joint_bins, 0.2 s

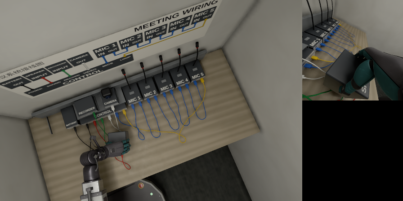R joints 13 85 29 -38 -79 104, 566 -236 177, 21 -5 -98, -30 -96 -1, 93, tips 18 -8 123, 20 106 118, 3 101 123, -13 109 118, -28 103 97. Torso joints 699. Base. Camera 497 -411 1404, 17 -7 -98, -42 -91 0

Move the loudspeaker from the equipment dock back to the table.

128 126 128 128 130 128 225 128 128 128 128 128 128 128 128 128 128 128 128 128 128 128 128 128 128 128
